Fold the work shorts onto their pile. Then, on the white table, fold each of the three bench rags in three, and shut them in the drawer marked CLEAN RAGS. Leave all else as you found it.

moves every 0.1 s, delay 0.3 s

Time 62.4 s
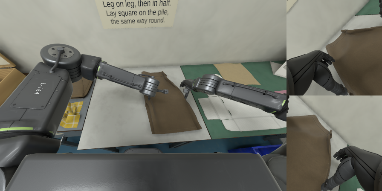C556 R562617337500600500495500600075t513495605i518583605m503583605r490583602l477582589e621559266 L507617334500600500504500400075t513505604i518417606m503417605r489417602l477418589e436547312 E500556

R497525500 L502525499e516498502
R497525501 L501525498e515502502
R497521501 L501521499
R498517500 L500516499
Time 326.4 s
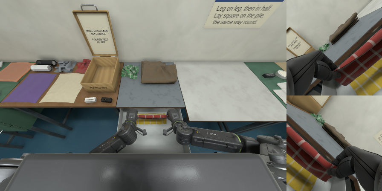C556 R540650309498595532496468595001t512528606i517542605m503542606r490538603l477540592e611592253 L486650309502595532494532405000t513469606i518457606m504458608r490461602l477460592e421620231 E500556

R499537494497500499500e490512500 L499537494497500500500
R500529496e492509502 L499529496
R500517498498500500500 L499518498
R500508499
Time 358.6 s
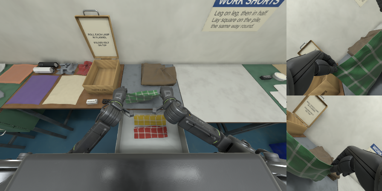C556 R526613331498587550496450586000t508536605i514543605m501541607r489538602l476540592e593609256 L472614329504586550495550414001t513453602i518441605m504438605r490443602l477441592e417619240 E500556

R500472499e499472501 L500472499e500472501
R500472499e499472501 L499472499e500472500
R500473499e500472500 L499473499e500472500
R500473499e500472500 L499473499e500472500
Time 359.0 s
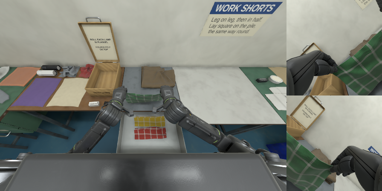C556 R526613331498587550496450586000t508536605i514543605m501541607r489538602l476540592e593609256 L472614329504587550495550414001t513453602i518441605m504438605r490443602l477441592e417619241 E500556

R500472499e499473500 L500473499e500472500
R500472499e499473500 L500473499e501472500
R500474499e500473499 L500474499e500472499
R500479499e500473498 L500479499e500473497
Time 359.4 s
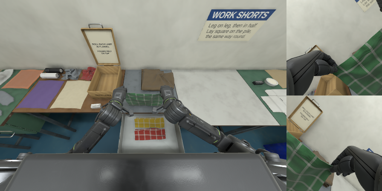C556 R526613331498587550496450586000t508536605i514543605m501541607r489538602l476540592e593609256 L472614329504587550495550414001t513453602i518441605m504438605r490443602l477441592e417619240 E500556

Re500481498 L500486499e499481498
Le500489499
hold
hold
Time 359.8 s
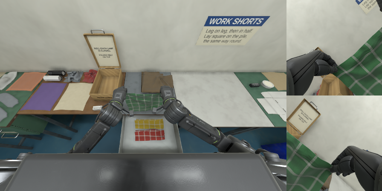C556 R526614331498587550496450586000t508536605i514543605m501541607r489538602l476540592e593609255 L472616329504586550495550414001t513453602i518441605m504438605r490443602l477441592e417619240 E500556

L500499499
hold
hold
hold
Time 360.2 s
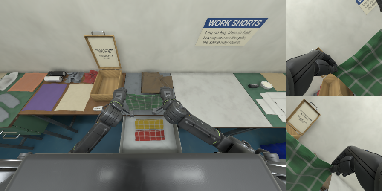C556 R526615331498587550496450586000t508536605i514543605m501541607r489538602l476540592e593609255 L472616329504587550495550414001t513453602i518441605m504438605r490443602l477441592e417619240 E500556

hold
hold
hold
hold
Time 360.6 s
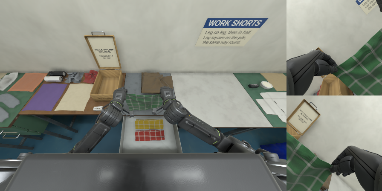C556 R526615331498587550496450586000t508536605i514543605m501541607r489538602l476540592e593609255 L472616329504586550495550414001t513453602i518441605m504438605r490443602l477441592e417619239 E500556

hold
B500499500
B498494500
B496487500
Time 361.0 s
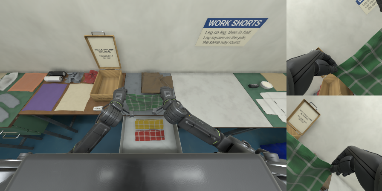C556 R526615331498587550496450586000t508536605i514543605m501541607r489538602l476540592e593609255 L472616329504587550495550414001t513453602i518441605m504438605r490443602l477441592e417619239 E500556

R502499498500500500500 B494479500
B493472500
B491466500
B489460500
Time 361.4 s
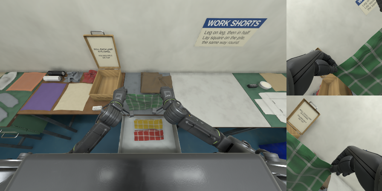C556 R526615331498587550496450587000t508536605i514543605m501541607r489538602l476540592e594609255 L473616328504587550495550414001t513453602i518441605m504438605r490443602l477441592e419619239 E500556

B487454500
B486449499
B484445499
B483442500
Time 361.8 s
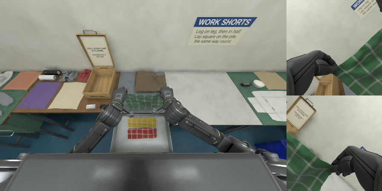C556 R526615331498587550496450587000t508536605i514543605m501541607r489538602l476540592e594609255 L473616329504587550495550414001t513453602i518441605m504438605r490443602l477441592e418619239 E500556

B483438500
B482435500
B481433499
B481432499
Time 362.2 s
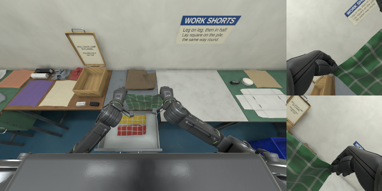C556 R526615331498587550496450587000t508536605i514543605m501541607r489538602l476540592e593609255 L472616329504586550495550414001t513453602i518441605m504438605r490443602l477441592e417619240 E500556

B481431500
B481430500
B481431500
B482433500
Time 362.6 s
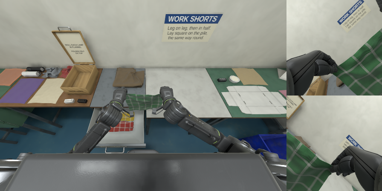C556 R526615331498587550496450587000t508537605i514543605m501541607r489538602l476540592e593609255 L472616329504586550495550414001t513453602i518441605m504438605r490443602l477441592e417619240 E500556

B482436500
B483439499
B484442499
B485446500
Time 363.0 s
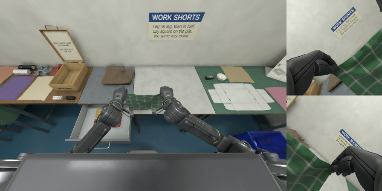C556 R526615331498587550496450587000t508537605i514543605m501541607r489538602l476540592e592609255 L472616329503586550495550414001t513453602i518441605m504438605r490443602l477441592e417619240 E500556

B486450500
B487456500
B489461500
B491467500
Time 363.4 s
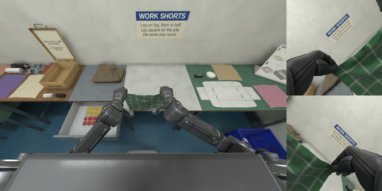C556 R526615331498587550496450587000t508537605i514543605m501541607r489538602l476540592e592609255 L472616329503586550495550414001t513453602i518441605m504438605r490443602l477441592e417619240 E500556

B493474500
B495481500
B497487500
hold
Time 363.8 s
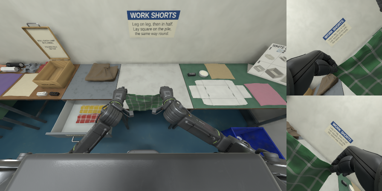C556 R525615331498587550496450587000t508537605i514543605m501541607r489538602l476540592e592609256 L472616329503586550495550414001t513453602i518441605m504438605r490443602l477441592e416619240 E500556

hold
hold
hold
hold
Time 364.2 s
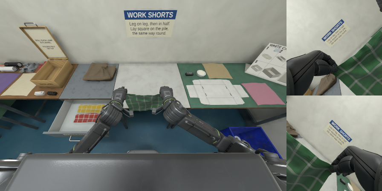C556 R525615331498587550496450587000t508537605i514543605m501541607r489538602l476540592e592609255 L472616329503587550495550414001t513453602i518441605m504438605r490443602l477441592e416619240 E500556

hold
hold
hold
hold
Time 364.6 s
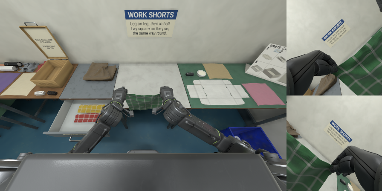C556 R526615331498587550496450587000t508537605i514543605m501541607r489538602l476540592e593609255 L472616329504586550495550414001t513453602i518441605m504438605r490443602l477441592e417619240 E500556

hold
hold
hold
R500502499 L500502499
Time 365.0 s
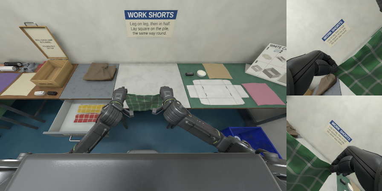C556 R526615331498587550496450587000t508537605i514543605m501541607r489538602l476540592e593609255 L472616329504587550495550414001t513453602i518441605m504438605r490443602l477441592e417619239 E500556

R500508499e500508500 L500508499e500508500
R500516499e500517500 L500516499e500517501
R500524499e500525500 L500524499e500525500
R500530499e500528499 L500530499e500528499
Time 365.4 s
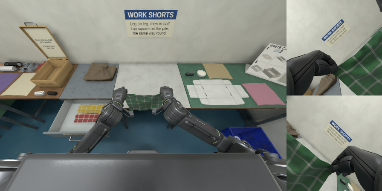C556 R526615331498587550496450587000t508537605i514543605m501541607r489538602l476540592e593609255 L472616329504586550495550414001t513453602i518441605m504438605r490443602l477441592e417619239 E500556

R500532499e500529498 L500532499e500529498
R500532499e500529498 L500532499e500529498
R500530499e500529499 L500530499e500528499
R500528499e500528500 L499529499e500528500
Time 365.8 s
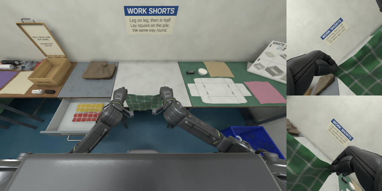C556 R526616331498587550496450587000t508537605i514543605m501541607r489538602l476540592e593609254 L472617329504587550495550414001t513453602i518441605m504438605r490443602l477441592e417619239 E500556

R499527499e500528501 L499528499e500528500
R499527499e500528501 L499527499e500528500
R500527499e500528500 L500527499e500528500
R500527499e500528500 L500527499e500528501
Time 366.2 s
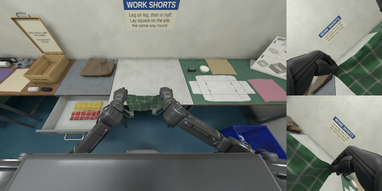C556 R526616331498587550496450587000t508537605i514543605m501541607r489538602l476540592e593609254 L472618329504586550495550414001t513453602i518441605m504438605r490443602l477441592e417619239 E500556

R500527499e500528500 L500527499e500528501
R500526499e500528501 L500526499e500528501
R500523499e500528502 L500523499e500528502
R500517499e500525504 L500518499e501526504
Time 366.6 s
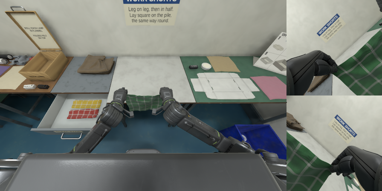C556 R526616331498587550496450587000t508537605i514543605m501541607r489538602l476540592e593609254 L472618329504586550495550414001t513453602i518441605m504438605r490443602l477441592e417619239 E500556

R500510499
L500504499
hold
hold
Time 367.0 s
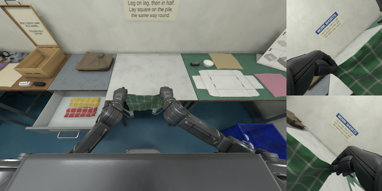C556 R526615331498587550496450586000t508537605i514543605m501541607r489538602l476540592e593609255 L472616329504587550495550414001t513453602i518441605m504438605r490443602l477441592e417619239 E500556

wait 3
R500503503499500500500 L500502504499500500500
R501506508497500500500 L500505509497500500500
R501510515495500500500 L500508518495500500500
R502513520494500500500 L500511524493500501500
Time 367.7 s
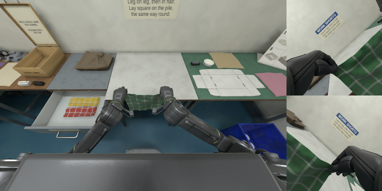C556 R526615331498587550496450587000t508537605i514543605m501541607r489538602l476540592e593609255 L472616329504587550495550414001t513453602i518441605m504438605r490443602l477441592e417619240 E500556

R502516524493500500500 L500513528492500501500
R502516526492500500500 L500513529492500501500t500498499i500502499
R501516527492500500500 L500513530493499501500t500497499m500501500
R501515527492500499500 L499513530493499501500t501495498i500503499
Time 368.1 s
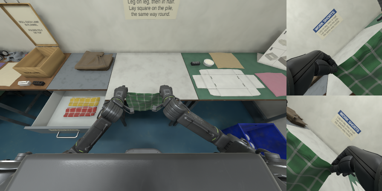C556 R526618336498589545496455589000t508537605i514543605m501541607r489538602l476540592e592609259 L472619334503589545494545411001t513453602i518441605m504438605r490443602l477441592e419619246 E500556

R500514528493500499500 L500513530493500500500t501494497i500504499m500502499
R500513529494500500500 L500513530493500500500t501493497
R500513530494500500500e490495521 L500513530494500500500t501492496i499506499m500502499
R500513530494500500500e490494522 L500512530494500500500
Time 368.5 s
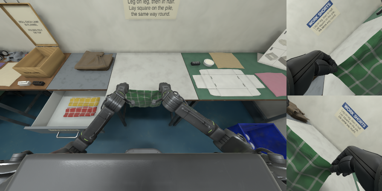C556 R527624344498593537496463593000t508537605i514543605m501541607r489538602l476540592e589608264 L472624344502593537495537407000t513452602i518441605m504438605r490443602l477441592e422618255 E500556

R500512530494500500500 L500512531494500500500
R500511530494500500500 L500511531494500500500
R500510530494500500500 L500511531495500500500e508489528
R500509530495500499500 L500510531495500500500
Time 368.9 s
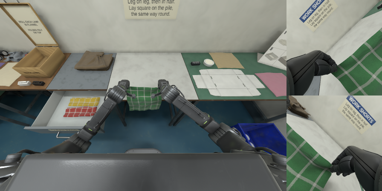C556 R527628354499595530496470595000t508537605i514543606m501541607r489538602l476540592e585607271 L473628354502595530494530405000t513451601i517441605m504439604r490443602l477441592e425616263 E500556

R500509531495500499500 L499509531495500500500
R500508531495500500500 L500508531495500500500
R500507531495500500500 L500507532496500500500
R500506531496500500500 L500507532496500501500
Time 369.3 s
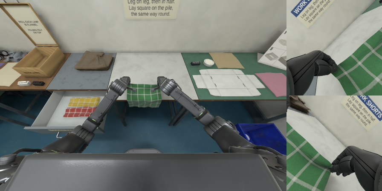C556 R527632364499597524495476597000t508537605i514543606m501541607r489538602l476540592e581605277 L473632364501597524494524403000t513451601i517441605m504439604r490443602l477441592e428613272 E500556

R500506531496500500500 L500506532496500500500
R500506530496500500500 L500505531496500500500e510480530
R500504526 L500504527496500500500e506479527
R500502520497500500500 L500502520e503481523
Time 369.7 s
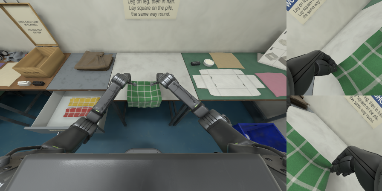C556 R527635374499598518495482598000t508537605i514543606m501541607r489538602l476540592e575602284 L473635374501598519494519402000t513451601i517441605m504439604r490443602l477441592e433609280 E500556

R499500512 L499500512
Lt501495498i500504499m500501500
R500499501 Lt501500500i500502500m500500501
Lt500501501i500501500m500499501
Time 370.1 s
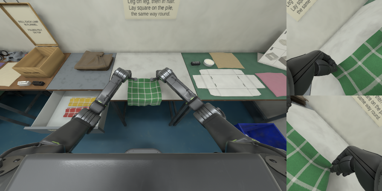C556 R527637382499599514495486599000t508537605i514543606m501541607r489538602l476540592e571598289 L473636382501599514494514401000t513451601i517441605m504439604r490443602l477441592e434603287 E500556

hold
hold
hold
hold
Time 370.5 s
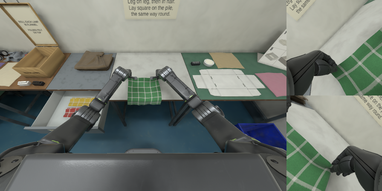C556 R527636383499599514495486599000t508537605i514543606m501541607r489538602l476540592e570598290 L473636383501599514494514401000t513452602i517441605m504439605r490443602l477441592e434603288 E500556

L501500499
R501500498
hold
hold
